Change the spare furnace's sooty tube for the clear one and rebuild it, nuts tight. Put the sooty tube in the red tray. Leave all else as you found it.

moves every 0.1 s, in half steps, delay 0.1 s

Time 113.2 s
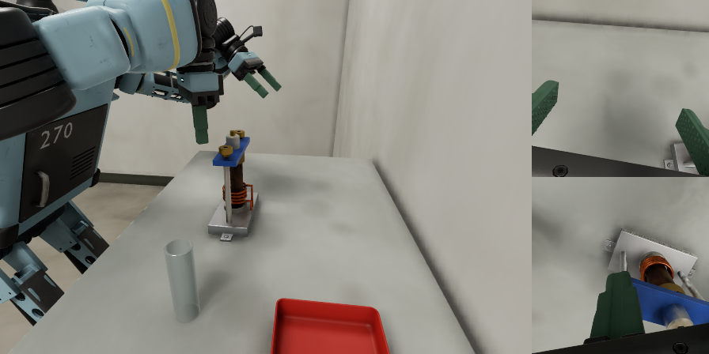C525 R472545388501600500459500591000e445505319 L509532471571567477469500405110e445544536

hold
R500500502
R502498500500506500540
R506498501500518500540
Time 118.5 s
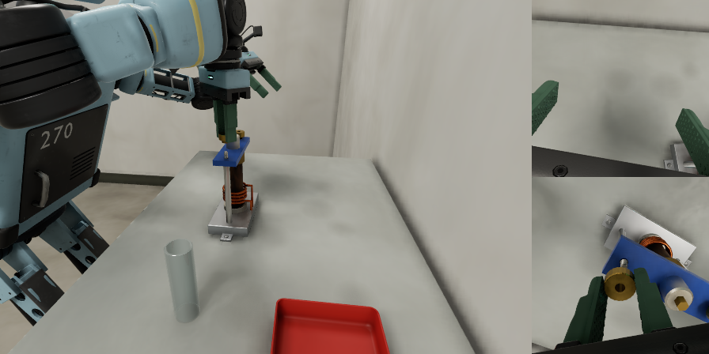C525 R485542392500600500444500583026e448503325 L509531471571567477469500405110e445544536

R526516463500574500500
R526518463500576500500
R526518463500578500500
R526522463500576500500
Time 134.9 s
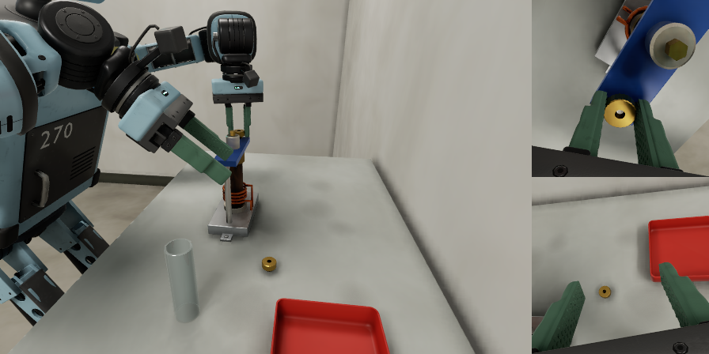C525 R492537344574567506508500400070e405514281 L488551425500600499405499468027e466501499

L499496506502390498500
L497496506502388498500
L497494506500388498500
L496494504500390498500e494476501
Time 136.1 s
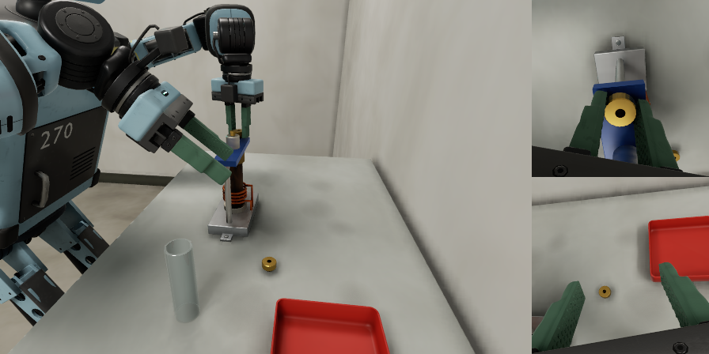C525 R492537344574567506508500400070e405515281 L488550425500600499594500466026e464491499

L498494504502496500500
hold
hold
L499494506500502500512
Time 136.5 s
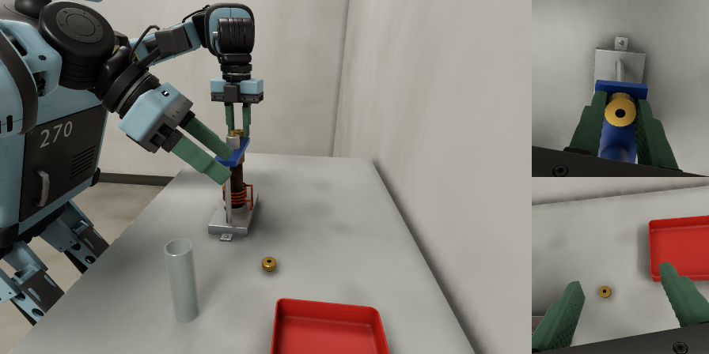C525 R492537344574567506508500400070e405514281 L488550425500600500597500477026e463490498

hold
hold
hold
L502500498502508500500
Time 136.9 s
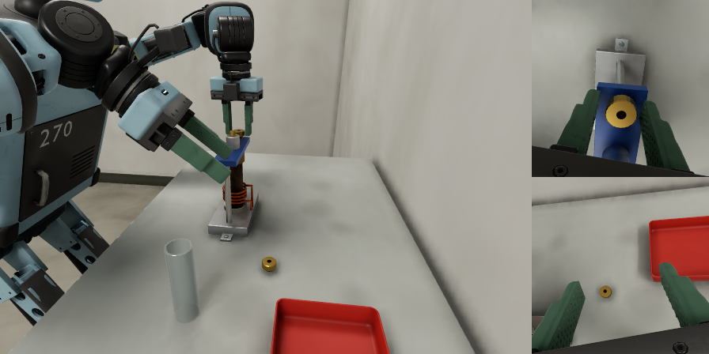C525 R492537345574567506508500400070e405514281 L488549426500600499597500476038e463489499

L500500498502546500500
L500500500500588502500
L500500500500606502500
L500502500500608502500
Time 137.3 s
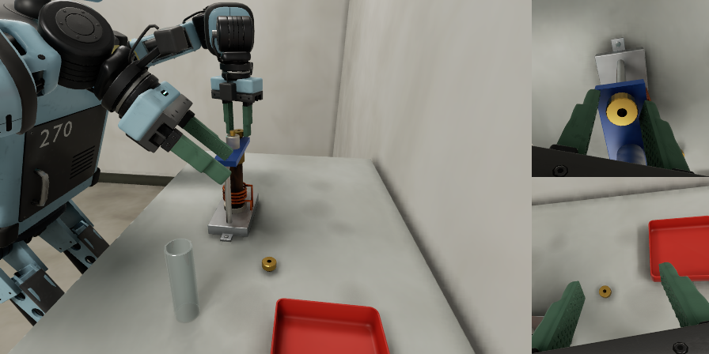C525 R492537344574567506508500400070e405514281 L488549426500600500583500445038e464491499

L500502498500610502500
L500500500502610502500
L500500500502612502500e502510502
L500500500500612502500
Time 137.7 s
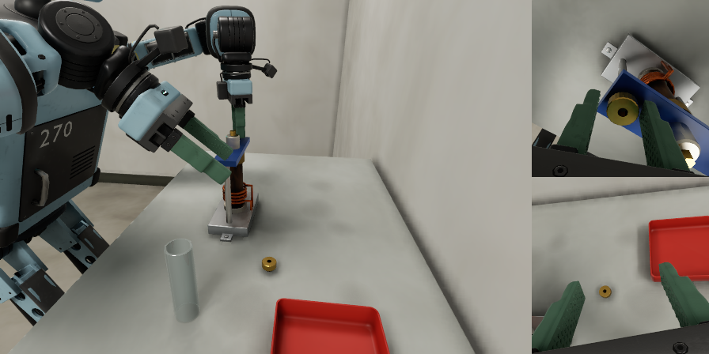C525 R492537344574567506508500400070e405514281 L488550426500600500517500401038e465495499

L500500500500610502500
L500500498500610502500
L500502500500610502500
L500500500500610502500e502508500
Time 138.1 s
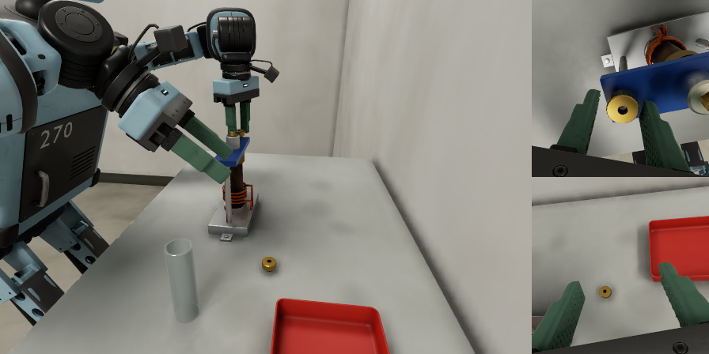C525 R492537344574567506508500400070e405514281 L488550426499600500430500429038e466499499

L500500500500610502500
L500500498500612502500
L500502500500610502500
L500502500500610500500
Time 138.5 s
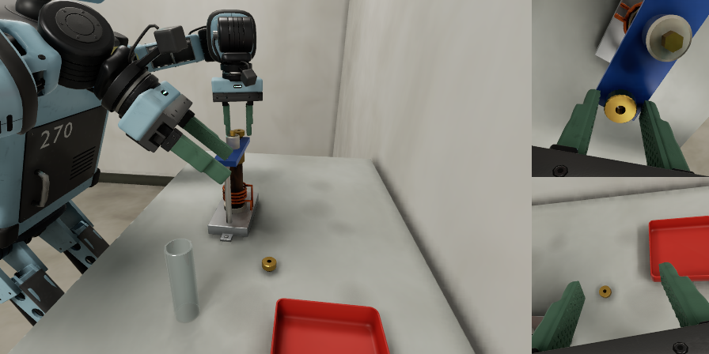C525 R492537344574567506508500400070e405514281 L488550426500600500400500494038e466501499

L500500500500610500500e502506498
L500500500502610502500
L500500500502612502500
L500502500500612502500
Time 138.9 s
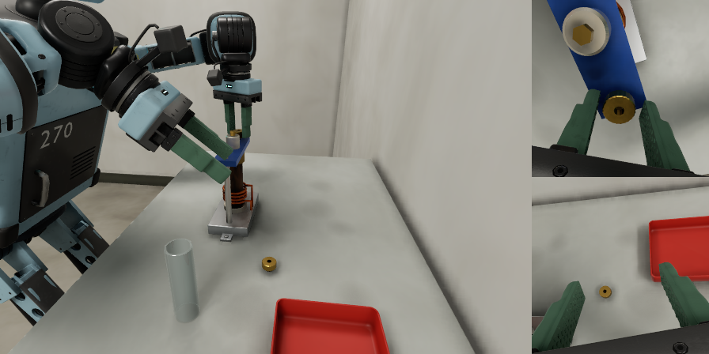C525 R492537344574567506508500400070e405514281 L488550426500600500428500569038e467503499

L500500500500610502500
L500500500502610502500e502502496
L500500498502610502500
L500502498500610502500
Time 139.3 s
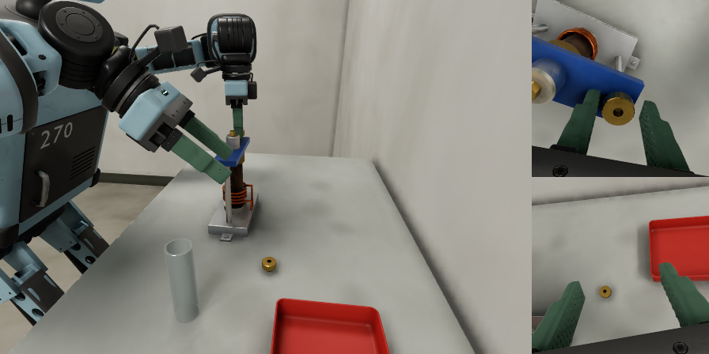C525 R492537344574567506508500400070e405514281 L488550426500600500503500600038e467505499

L500500500500610502500
L500502502500604502500
L500500500500566500500
hold
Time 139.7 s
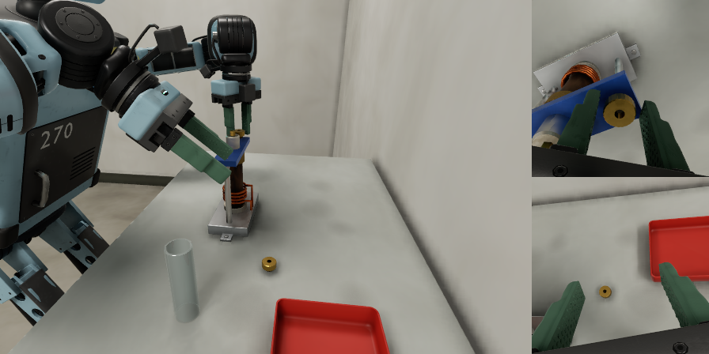C525 R492537344574567506508500400070e405515281 L488550426500600500574500567038e467508499

hold
L500500500502500500462
hold
hold
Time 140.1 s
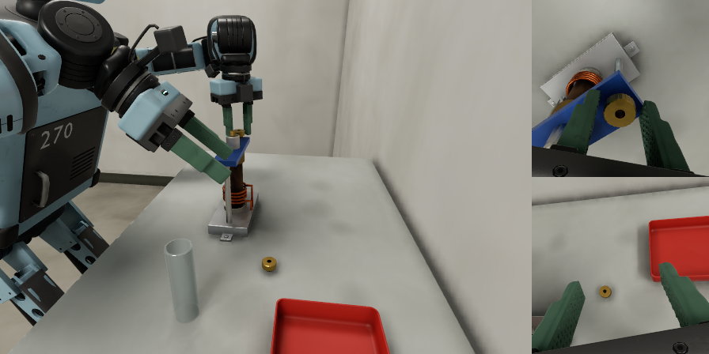C525 R492537344574567506508500400070e405515281 L488550426500600500581500559033e467508499

hold
L500500500500492500500
L500500500498454500500e498492502
L500500500498412498500
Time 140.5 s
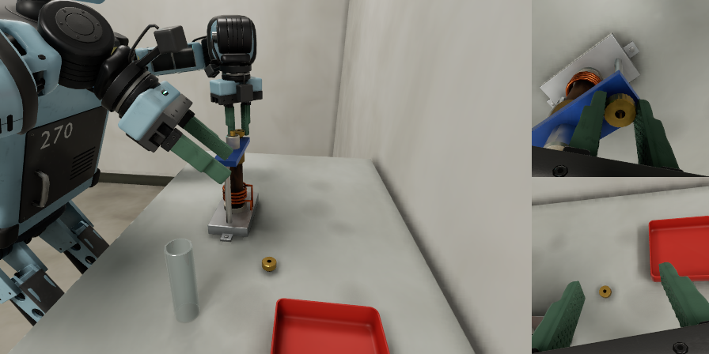C525 R492537344574567506508500400070e405515281 L488550426500600500580500560027e467508499

L500500500500392498500
L500500500500388498500
L500498502500390498500
L500498502500390498500e498484500
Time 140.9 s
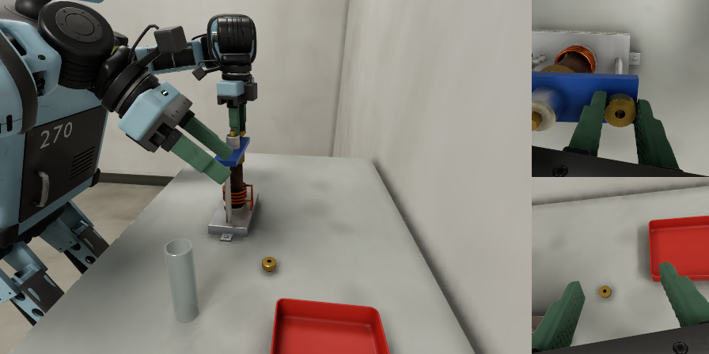C525 R492537344574567506508500400070e405514281 L488550426500600500518500598027e467506499

L500498502500390498500
L500498502500390496500
L500498504500390496500
L500498504500388498500
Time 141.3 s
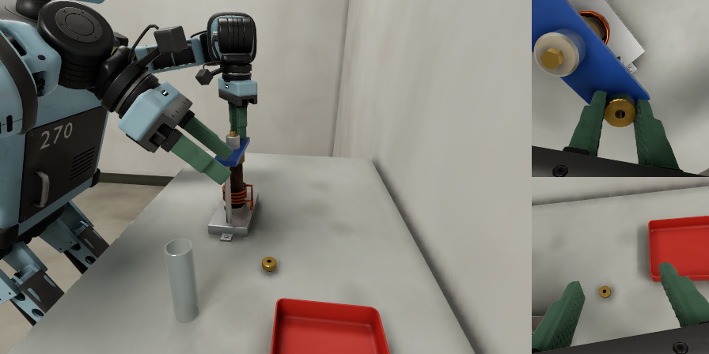C525 R492537344574567506508500400070e405514281 L488550426500600500440500580027e467504499

L500498504500388498500
L500496504500388496500e496482502
L499496506500390496500
L499496506500390498500
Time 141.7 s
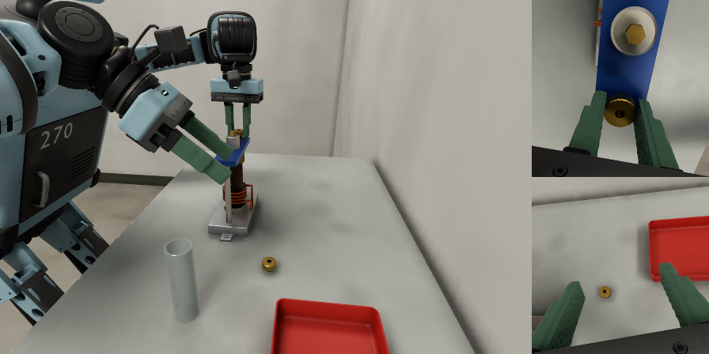C525 R492537344574567506508500400070e405514281 L488550425499600500400499509027e466502499

L499496506500390498500
L499496506502390498500
L499496506502390498500e494478503
L499496506502388498500
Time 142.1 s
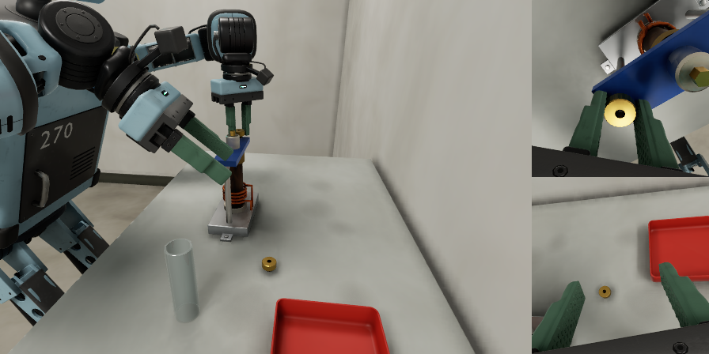C525 R492537344574567506508500400070e405514281 L488550425499600499426499433027e466500499

L497496506502388498500
L496496504502390498500
L496494504502390498500
L496494504502390498500
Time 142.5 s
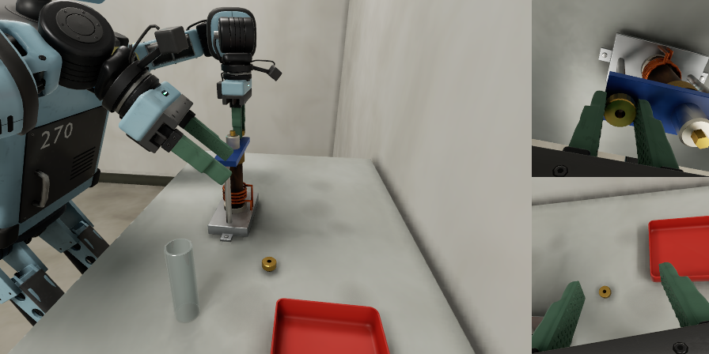C525 R492537344574567506508500400070e405514281 L488550426500600499500499400027e465496499

L496494504502390498500e494478497
L498494504500388498500
L498494504500390498500
L498494504500398498500e493476495
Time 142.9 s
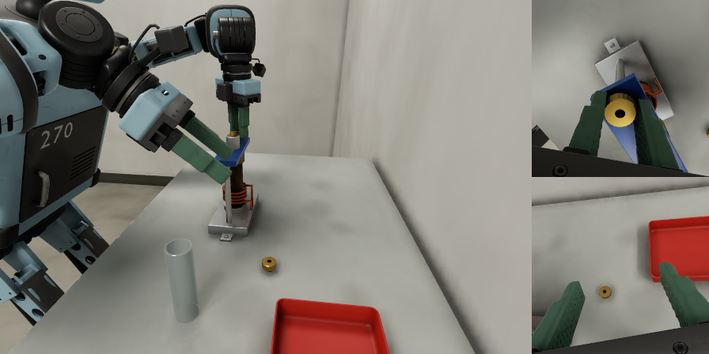C525 R492537344574567506508500400070e405514281 L488550426500600499574500433027e464493499

L498494504500434498500
hold
hold
hold
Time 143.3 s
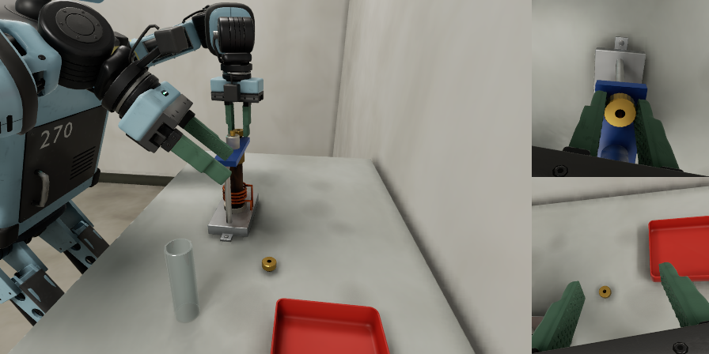C525 R492537344574567506508500400070e405514281 L488550426500600499597500476027e463490499

L498494504502500500511
hold
hold
hold
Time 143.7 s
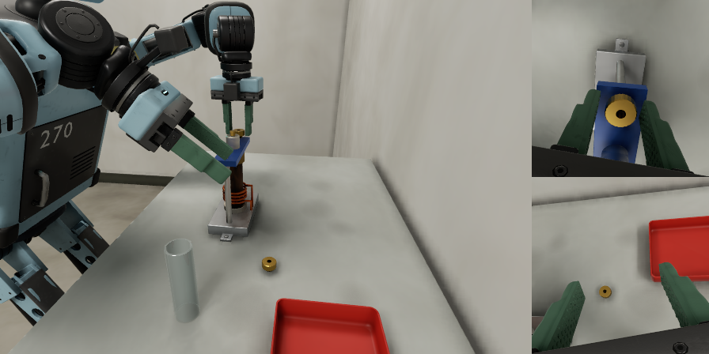C525 R492537344574567506508500400070e405514281 L488549426500600500597500477038e463489498

L502500498500526500500
L502500498500570500500
L500500500500600502500
L498502502500610502500
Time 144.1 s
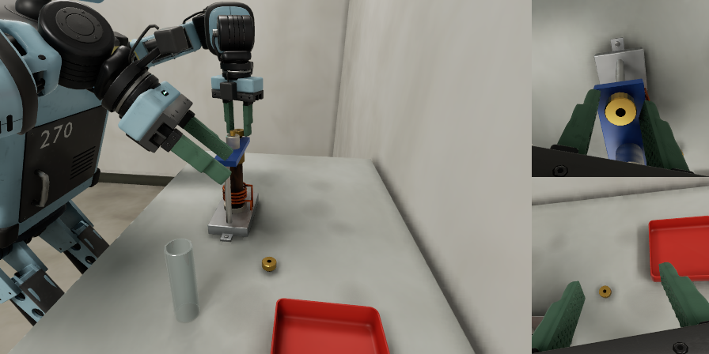C525 R492537344574567506508500400070e405514281 L488549426500600500577500437038e464492499

L500502500500610502500
L500500498500610502500
L500500498500610502500e504510498
L500502500502610502500
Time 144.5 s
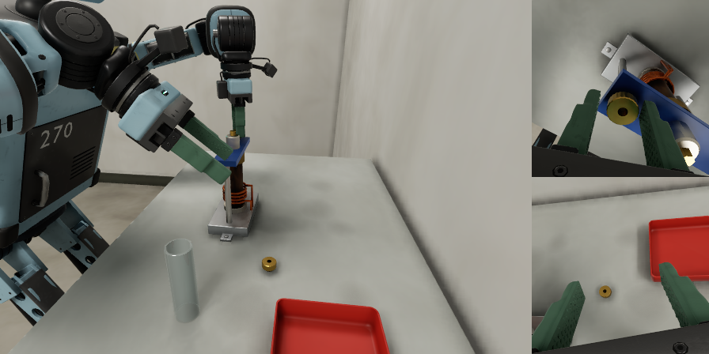C525 R492537344574567506508500400070e405514281 L488549426500600499516500401038e465495499

L500502500502610502500
L500500498500612502500
L500500500500612502500
L498500500500610502500e502508500
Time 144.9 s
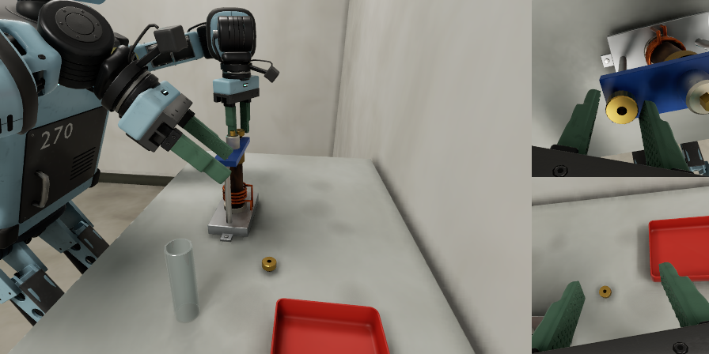C525 R492537344574567506508500400070e405515281 L488550426500600500430500429038e466499499

L500500500500610502500
L500500500500610502500
L500502500500610502500
L500500500500610502500
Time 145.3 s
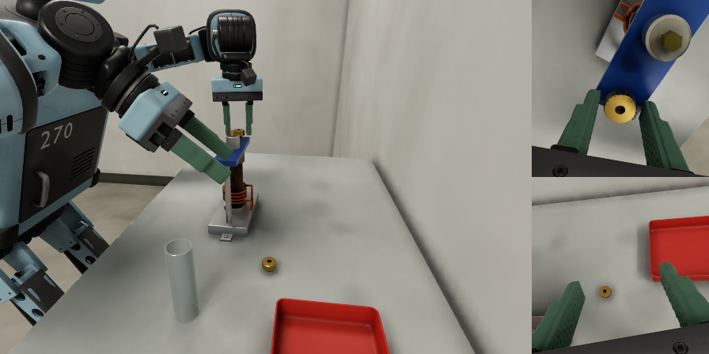C525 R492537344574567506508500400070e405515281 L488550426500600500400500494038e466501499

L500500500500610502500e500504502
L500502500500612502500
L500500500500610500500
L500502500502610502500
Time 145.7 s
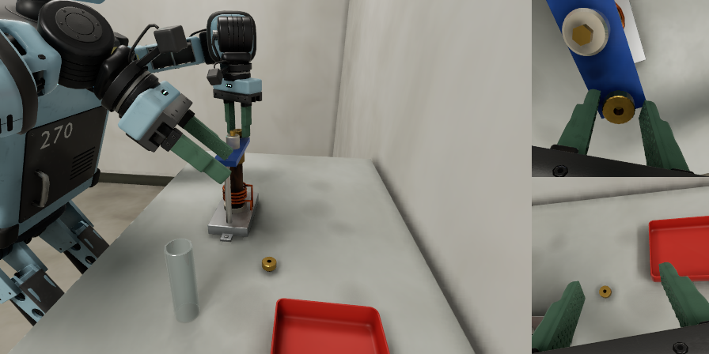C525 R492537344574567506508500400070e405515281 L488550426500600500428500569038e467503499

L500500498502610502500
L500502498500612502500
L500500500500612502500
L500500500500610502500e500502500
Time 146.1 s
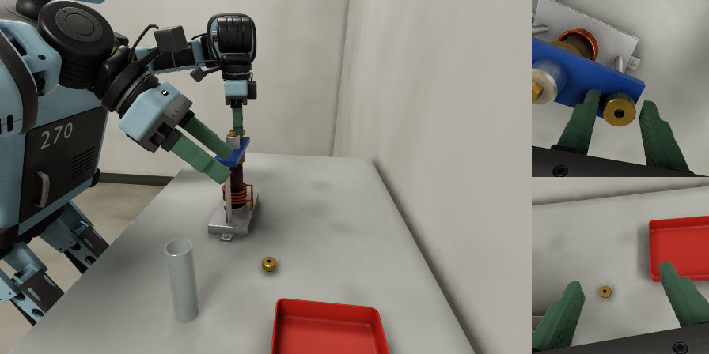C525 R492537344574567506508500400070e405515281 L488550426500600500514500599038e467506499

L500500500500610502500
L500500500502608502500
L500502500502584500500
L500500500500542500500
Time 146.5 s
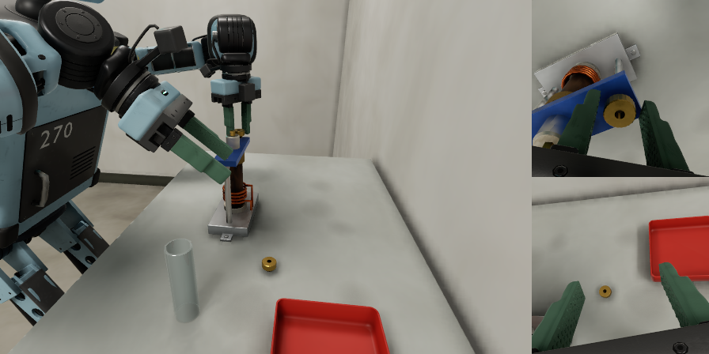C525 R492537344574567506508500400070e405514281 L488550426500600500574500567038e467507499

hold
L500500500
L500500500500498500462
hold
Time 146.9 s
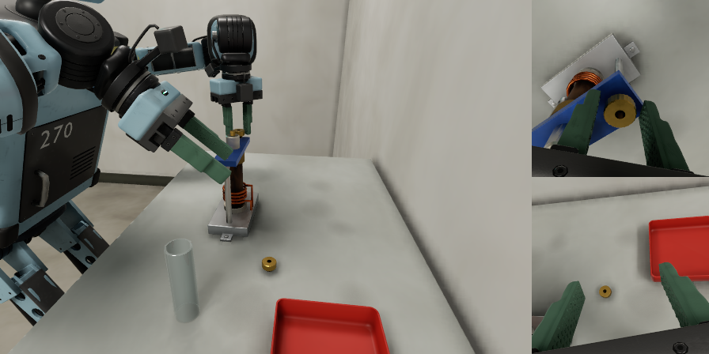C525 R492537344574567506508500400070e405514281 L488550426500600500581500559038e467507499

hold
hold
L500500500500476500500
L500500500500432498500
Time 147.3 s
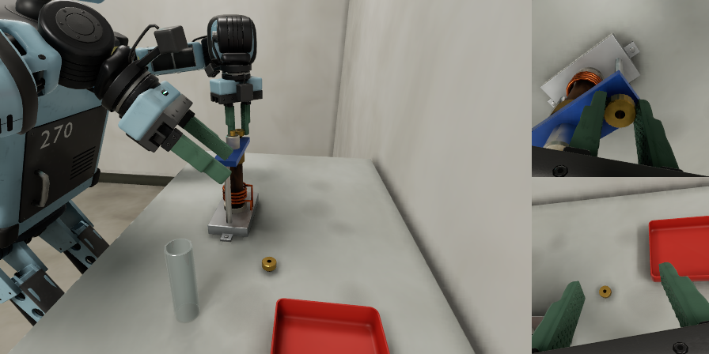C525 R492537344574567506508500400070e405514281 L488550426500600500579500561027e467507499

L500500500500400498500
L500498500500390498500e498486500
L500498500500388498500
L502498502500390498500
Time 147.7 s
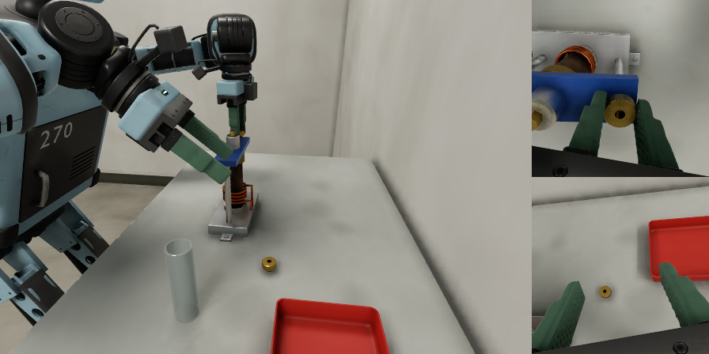C525 R492537344574567506508500400070e405514281 L488550426500600500518500598027e467506499

L502498502500390498500
L502498502500390496500
L502498504500388496500e496482504
L500498504500388498500
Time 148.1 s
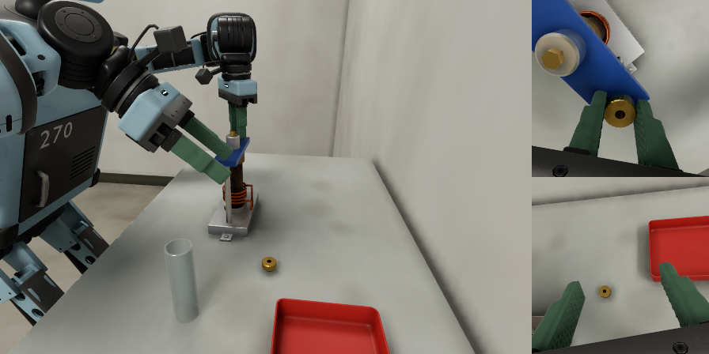C525 R492537344574567506508500400070e405514281 L488550426500600500440500580027e467505499

L500496504500388498500
L501496506500390498500
L501496506500390496500
L499496506502388496500
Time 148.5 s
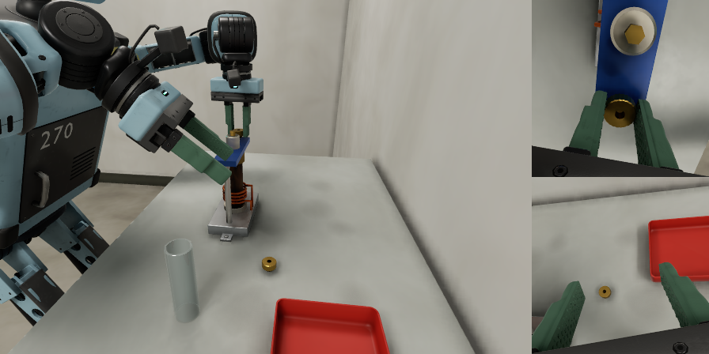C525 R492537344574567506508500400070e405515281 L488550425499600499400499509027e467502499

L499496506502388498500e496478498
L499496506500390498500
L499494506502390498500
L497494506502390498500
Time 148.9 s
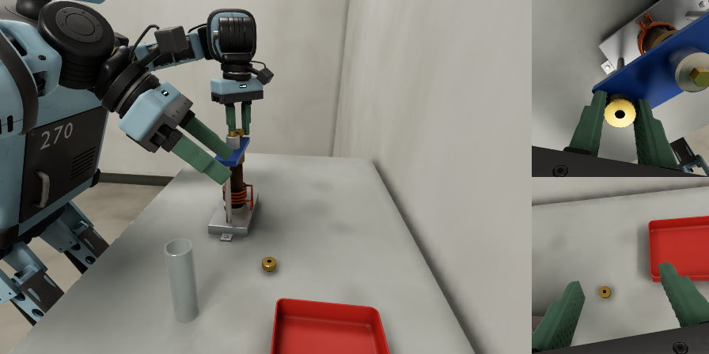C525 R492537344574567506508500400070e405515281 L488550425500600499426499432026e466499499

L497494506502390498500
L496494504502390498500
L496494504502390498500
L496494504500388500500e496478498
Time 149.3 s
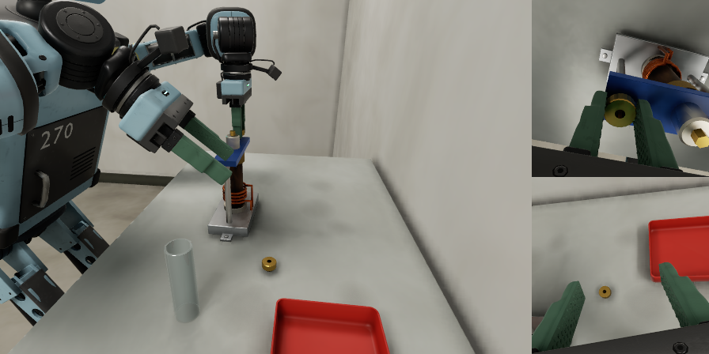C525 R492537344574567506508500400070e405515281 L488550426500600499500499400026e465497499

L496494504500388500500
L496494504500390498500
L498492504500390498500
L498492504500390498500
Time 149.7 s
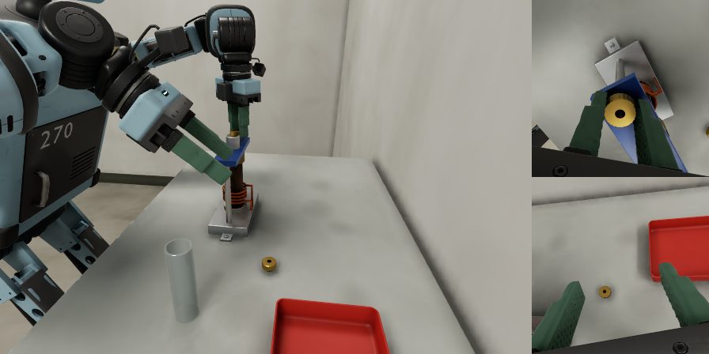C525 R492537344574567506508500400070e405514281 L488550426500600499574500433026e464493499

L498492504500414498500e494478497
L498492504500458500500
hold
hold
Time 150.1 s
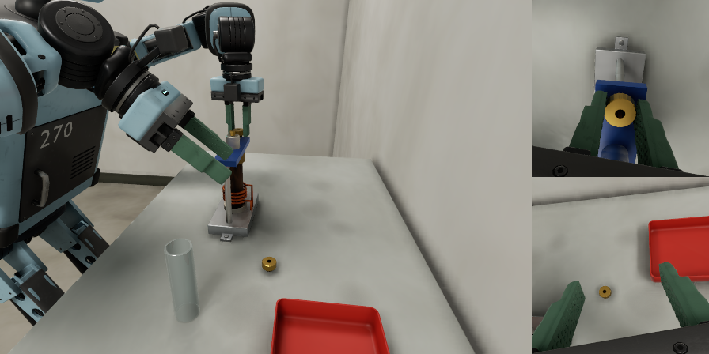C525 R492537344574567506508500400070e405514281 L488550426500600499597500476026e463490499

hold
L498492504502500500512
hold
hold
hold
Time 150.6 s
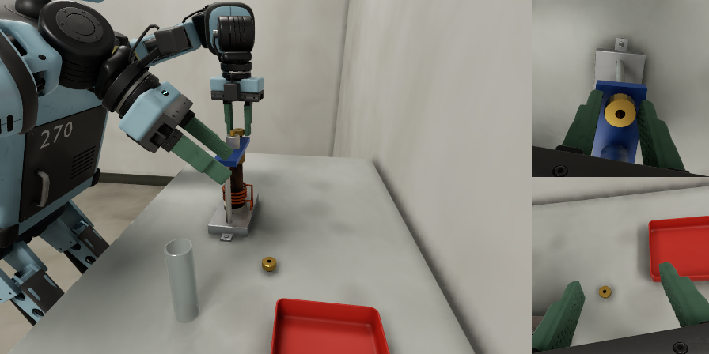C525 R492537344574567506508500400070e405514281 L488549426500600500597500477038e463490499

L502502498500526500500
L502502498500568500500
L500502500500598502500
L498500500500608502500
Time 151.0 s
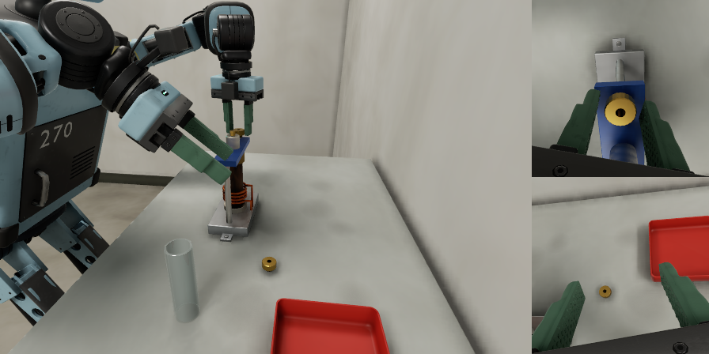C525 R492537344574567506508500400070e405514281 L488549426500600500589500454038e464491499

L500500500500608502500
L500502500502610502500
L500502500500610502500e504510498
L498500498500610502500
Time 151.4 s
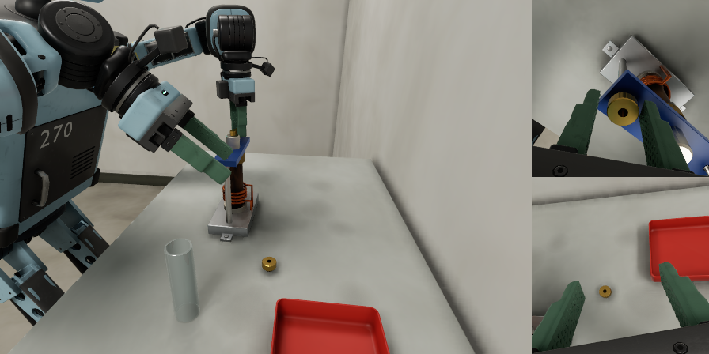C525 R492537344574567506508500400070e405514281 L488549426500600500528500404038e465495499

L500500500500608502500
L500500500500608502500
L500502500500608500500
L500502500500610500500
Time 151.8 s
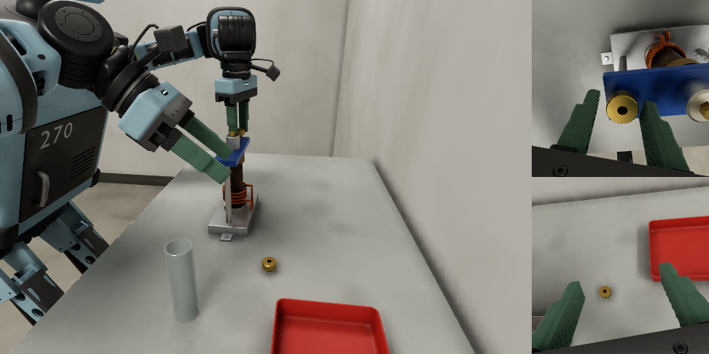C525 R492537344574567506508500400070e405514281 L488549426499600500449500414038e466498499

L500500500502610502500e502506498
L500500500502608502500
L500500498500608502500
L500502500500608502500
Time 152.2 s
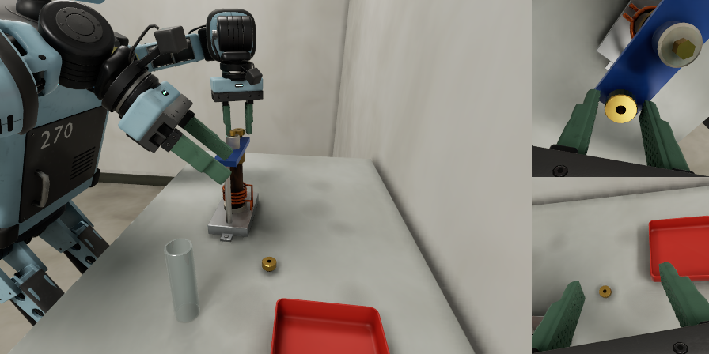C525 R492537344574567506508500400070e405515281 L488549426500600500402500479038e466500499

L500500500500610502500
L500500500502610502500e502508498
L500502498502608502500
L500500498500608502500
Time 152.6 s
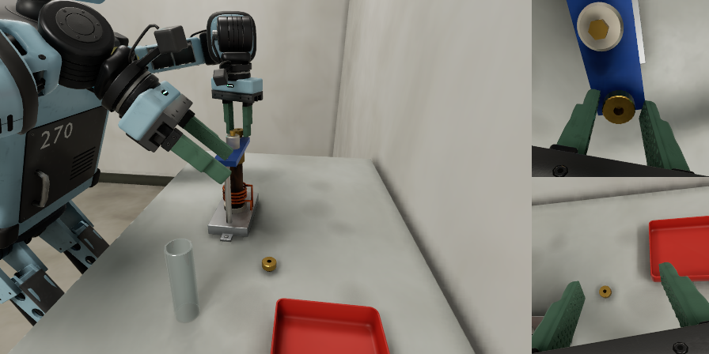C525 R492537344574567506508500400070e405514281 L488550426500600500418500557038e467503499

L500500500500584502500
L500500502500540500500
L500500500500510500500
hold
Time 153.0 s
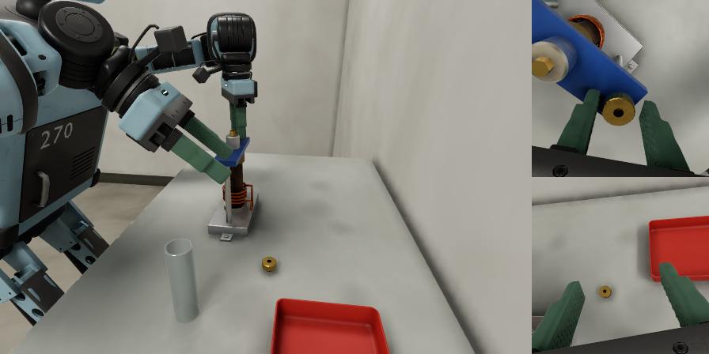C525 R492537344574567506508500400070e405514281 L488550426500600500463500593038e467505499

L500500500500500500462
hold
L500500500
hold
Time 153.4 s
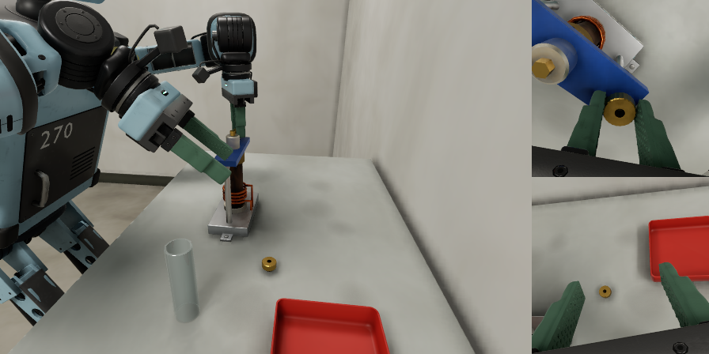C525 R492537344574567506508500400070e405514281 L488550426500600500464500593027e467505499

L498500502500474500500
L498500502500432500500e498486500
L498500502500402500500
L498498502500392498500
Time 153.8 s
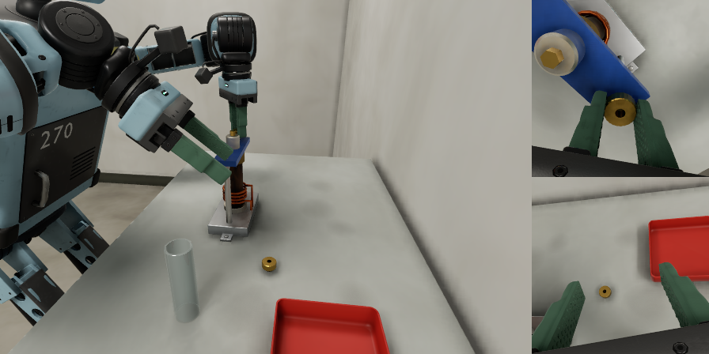C525 R492537344574567506508500400070e405515281 L488550426500600500443500582027e467504499

L498498504500388498500
L498498504500388498500
L498498504500390498500
L498498504500390498500e496484502
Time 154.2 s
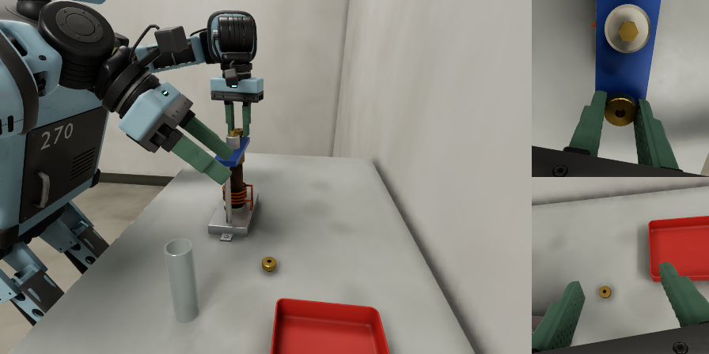C525 R492537344574567506508500400070e405515281 L488550426499600500401499515027e467502499

L498496504500388496500
L498496504502390498500
L498496504502390498500
L498496504502390498500
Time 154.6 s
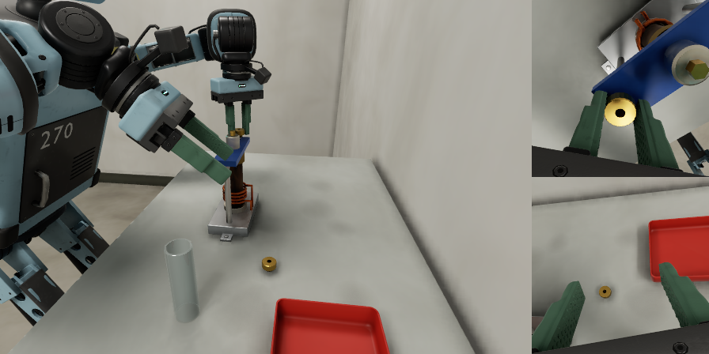C525 R492537344574567506508500400070e405515281 L488550426499600499421499438027e466500499

L498496504502390498500e496478496
L498496504502388498500
L498494504502388498500
L498494504502390498500
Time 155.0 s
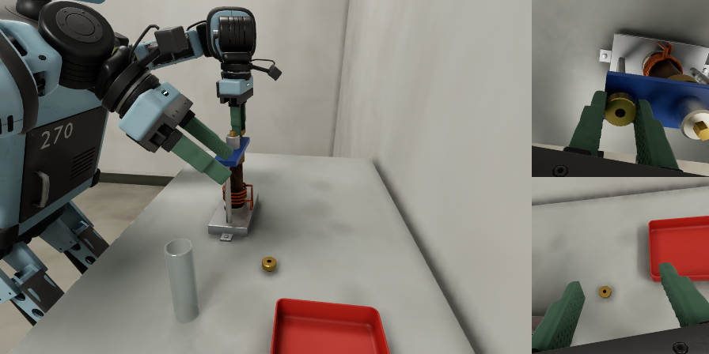C525 R492537344574567506508500400070e405515281 L488550426500600499491499400027e465496499

L498494504500390498500
L498494504500390498500e492476501
L498494504500388498500
L498492504500388498500
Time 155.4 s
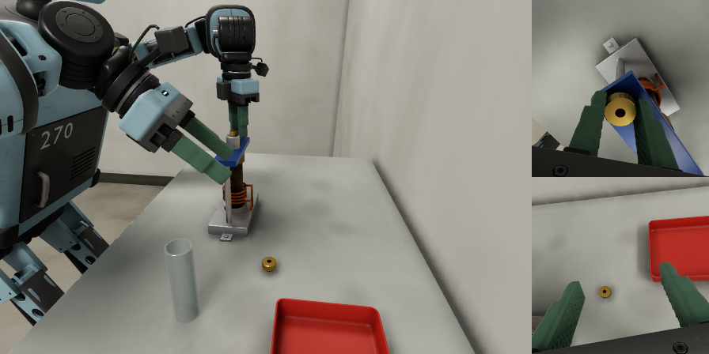C525 R492537344574567506508500400070e405515281 L488549426500600499574500433027e464492499

L500496504500414498500
L500498504502458500500
hold
hold
